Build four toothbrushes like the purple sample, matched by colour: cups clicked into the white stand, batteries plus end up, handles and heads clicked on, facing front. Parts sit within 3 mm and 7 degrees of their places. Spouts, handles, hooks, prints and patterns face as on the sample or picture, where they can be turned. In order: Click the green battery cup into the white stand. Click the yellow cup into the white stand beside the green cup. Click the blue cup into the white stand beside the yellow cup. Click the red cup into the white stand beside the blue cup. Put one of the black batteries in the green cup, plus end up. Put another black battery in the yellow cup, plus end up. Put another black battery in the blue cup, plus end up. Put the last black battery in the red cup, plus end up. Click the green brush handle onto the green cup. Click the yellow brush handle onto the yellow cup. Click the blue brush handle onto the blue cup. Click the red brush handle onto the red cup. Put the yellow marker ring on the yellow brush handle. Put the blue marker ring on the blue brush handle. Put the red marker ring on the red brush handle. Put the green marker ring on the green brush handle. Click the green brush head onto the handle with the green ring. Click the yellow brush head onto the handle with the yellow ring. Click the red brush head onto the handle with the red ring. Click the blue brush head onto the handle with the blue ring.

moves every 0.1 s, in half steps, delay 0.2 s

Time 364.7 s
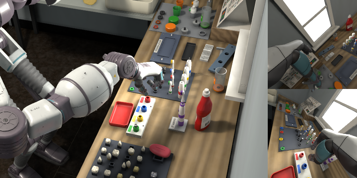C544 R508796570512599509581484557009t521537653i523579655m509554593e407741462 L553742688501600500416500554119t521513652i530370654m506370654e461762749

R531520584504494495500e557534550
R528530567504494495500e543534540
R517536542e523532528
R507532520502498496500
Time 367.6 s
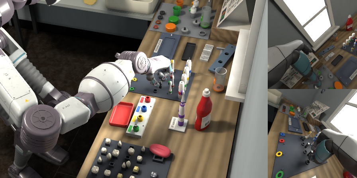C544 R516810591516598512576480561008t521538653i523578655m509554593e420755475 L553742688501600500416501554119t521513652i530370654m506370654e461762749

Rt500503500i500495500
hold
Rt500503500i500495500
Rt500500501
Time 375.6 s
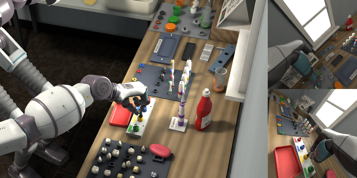C544 R495802543527596503584475548000t522543652i525570655m509556579e374748450 L553742688501600500416501554119t521513652i530370654m506370654e461762749

R500496500
R500492500
R499490498
hold
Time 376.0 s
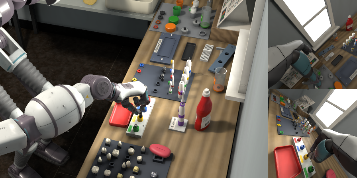C544 R495801543527596503584475548000t522543652i525570655m509556579e374748450 L553742688501600500416501554119t521513652i530370654m506370654e461762749

R497500500502500499500
R498506501
R500510500
R500510500
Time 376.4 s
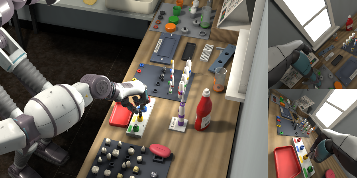C544 R495801543528596504584474548000t522543652i525570655m509556579e374748450 L553742688501600500416501554119t521513652i530370654m506370654e461762749

R500510500
R500510500
R500500500
hold
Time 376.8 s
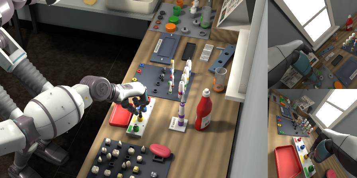C544 R494802543528596504584474548000t522544652i525570655m509556579e373749450 L553742688501600500416501554119t521513652i530370654m506370654e461762749

hold
hold
hold
hold
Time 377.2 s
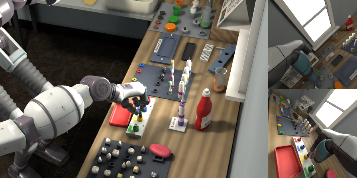C544 R495802543528596504584474548000t522544652i525570655m509556579e373749450 L553742688501600500416501554119t521513652i530370654m506370654e461762749

R500500500
R500496500
R502494499501500502500
R503496498503500508500
R506500498505500514500
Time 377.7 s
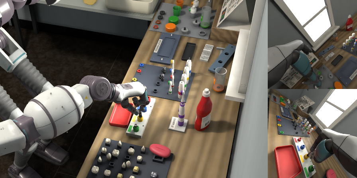C544 R495802543527596504584474548000t522544652i525570655m509556579e374748450 L553742688501600500416501554119t521513652i530370654m506370654e461762749

R506500498505500516500
R506500498504500515500
R503504500503500510500
R500508500
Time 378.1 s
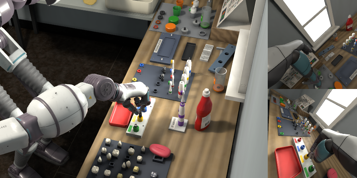C544 R495802542519598507586480547000t522544652i525570655m509556579e377744450 L553742688501600500416501554119t521513652i530370654m506370654e461762749

R500510500
R500510500
R500510500
R500510500
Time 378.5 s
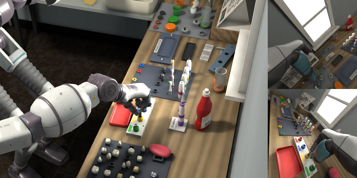C544 R495803542516598508587483547000t522544652i525570655m509556579e378745450 L553742688501600500416501554119t521513652i530370654m506370654e461762749

R500510500
R500510500
R500510500
R500512500
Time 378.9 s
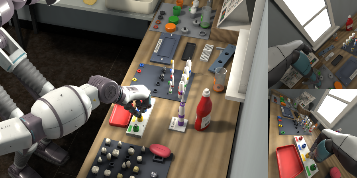C544 R495806542516598508587483547000t522544652i525570655m509556579e378746451 L553742688501600500416501554119t521513652i530370654m506370654e461762749

R500512500e500500500
R500510500
R500508500
R500510500
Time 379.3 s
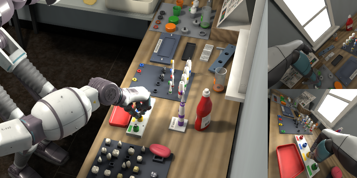C544 R495808542516598508587483547000t522544652i525570655m509556579e378747451 L553742688501600500416501554119t521513652i530370654m506370654e461762749

hold
R500500500
hold
hold
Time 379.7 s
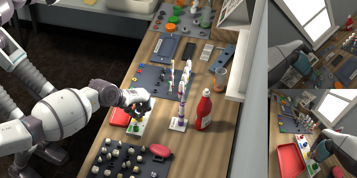C544 R495809542516598508587483547000t522544652i525570655m509556579e378747451 L553742688501600500416501554119t521513652i530370654m506370654e461762749

Rt503512497i501488496
hold
hold
Rt503510497i502490497
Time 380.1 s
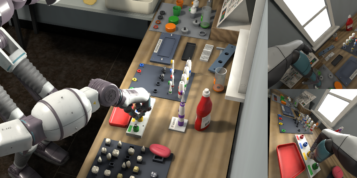C544 R495809542516598508587483547000t522544652i524570655m509556579e378747451 L553742688501600500416501554119t521513652i530370654m506370654e461762749

R501502502t501504499i501496499
Rt499500500i500501500
Rt500499500
hold
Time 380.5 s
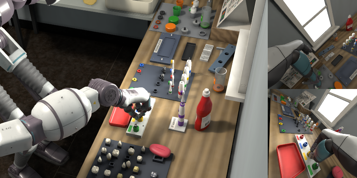C544 R495809543516598508587483547000t522543653i525570655m509556579e378747451 L553742688501600500416501554119t521513652i530370654m506370654e461762749

Rt501499500i500501500
Rt500498500i499502500
Rt500494500i499507500m500500502
Rt500493500m500498505
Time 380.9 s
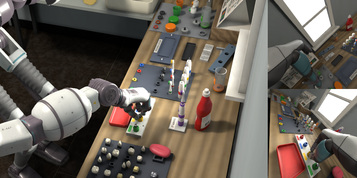C544 R495809543516599508587483547002t522541653i524572655m509556579e378747451 L553742688501600500416501554119t521513652i530370654m506370654e461762749

Rt500492500m500498509
Rt500498500m500499505
R500496500t500502501m500500503
R500492500m500500503
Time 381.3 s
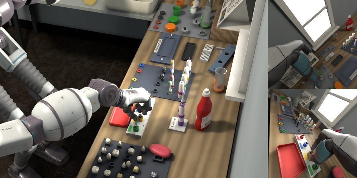C544 R495809543516598508587483547012t522534653i523579655m509554586e378747451 L553742688501600500416501554119t521513652i530370654m506370654e461762749

R500482500
R500470500
R501452514497496500500m500500503
R502438536493494500500
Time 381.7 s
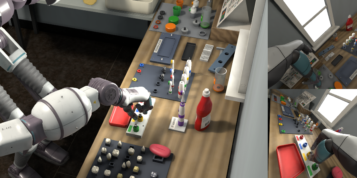C544 R495805543516598508587483547009t522537654i523579655m509554589e378746451 L553742688501600500416501554119t521513652i530370654m506370654e461762749

R505444566490492500500m499500503e562470513
R506464591488490501500
R506486605488488501500
R510496610488490501500m500501501
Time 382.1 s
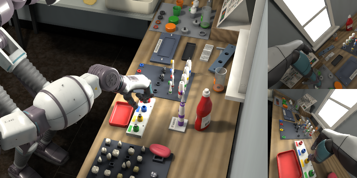C544 R496795554515599502584486553009t522537654i523579655m508554592e390741453 L553742688501600500416501554119t521513652i530370654m506370654e461762749

R519502608488490501500e608504557
R532504606488490501500e611496564
R546506601488490501500e610494573
R556506595490490500500e603494578
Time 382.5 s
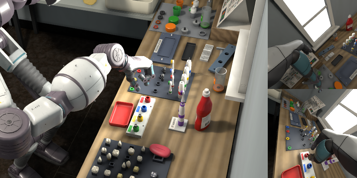C544 R499795574515599496580491559009t522537654i523579655m508554593e412741465 L553742687501600500416500554119t521513652i530370654m506370654e461762749

R563508588490490500500e596492581
R566512581490490500500e588494584
R556522568490490500500e570500573
R544530552492492499500e552506559
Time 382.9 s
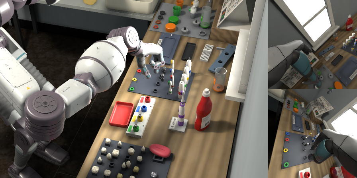C544 R511796593514598489576497565009t522537654i523579655m508555593e432740481 L553742688501600500416500554119t521513652i530370654m506370654e461761749

R527532532e528512537
R512530513499498498500
R501520502
R499510498
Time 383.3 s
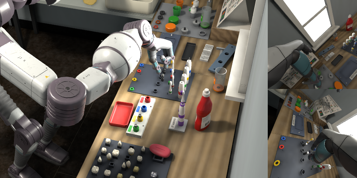C544 R519803603514598485573500568009t522537654i523579655m508555593e440741490 L553742688501600500416501554119t521513652i530370654m506370654e461761749

hold
hold
hold
hold
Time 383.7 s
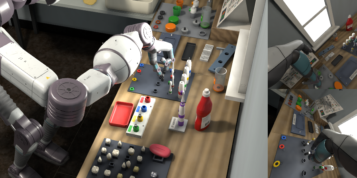C544 R519804602515598485573500569009t522537654i523579655m508555593e439742490 L553742688501600500416501554119t521513652i530370654m506370654e461762749

hold
R500504500
R500508500497498500500
R500510500
R500510500500500500500
R500512500
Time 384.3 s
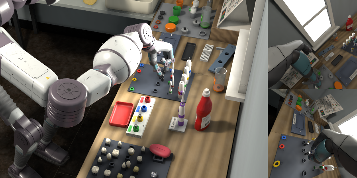C544 R519805602515598484572500569009t522537654i523579655m508555593e440743491 L553742688501600500416501554119t521513652i530370654m506370654e461762749

R500512500
R500510500
R498510501
R500510500
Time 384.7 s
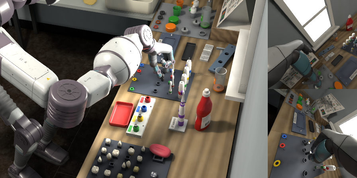C544 R519808602515598484572500569009t522537654i523579655m508555593e439744491 L553742687501600500416501554119t521513652i530370654m506370654e461762749

R500510500
hold
hold
R500500500
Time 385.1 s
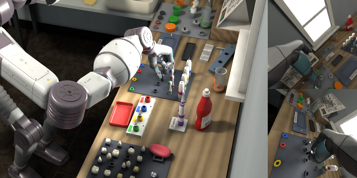C544 R519809602515598484572500569009t522537654i523579655m508555593e439746491 L553742688501600500416501554119t521513652i530370654m506370654e461762749

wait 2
Rt499505500i500496500
Rt500507499i501494500
Ri501494500
Rt500506500i501494500
Ri501494500
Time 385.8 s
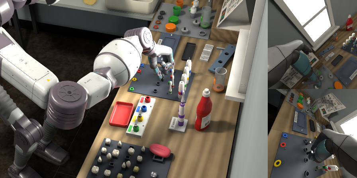C544 R519809602515598484572500569002t522542653i524574655m508555593e439746491 L553742688501600500416501554119t521513652i530370654m506370654e461762749

Rt500501499i500497499
Rt501506497i501492497m500500497
Rt501512495i502488495m500499496
Rt501514495i502487495
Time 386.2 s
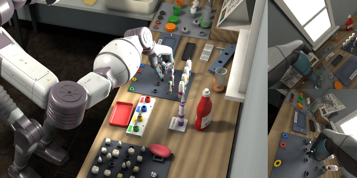C544 R519809602515598484572500569000t522543653i524571655m508555593e439746491 L553742688501600500416501554119t521513652i530370654m506370654e461762749

Rm500500496
Ri502487495m500500496
Rm500500496
Rm500500496
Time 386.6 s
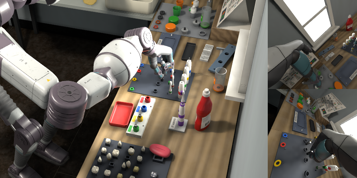C544 R519809602515598484572500569000t521545652i524571655m508554587e439746491 L553742688501600500416501554119t521513652i530370654m506370654e461762749

R500494500
R500478500i502487496m500500496
R499462498500506500500
R496446491500520497500t502512497m500500496e505474496
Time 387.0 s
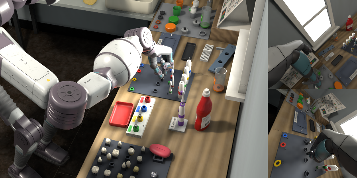C544 R519808602515598484572500569000t521545652i524571655m508554583e439745491 L553742688501600500416501554119t521513652i530370654m506370654e461762749

R492442479500534497500
R485448464500538497500m500501498
R480464450499538498500
R476480441499538498500
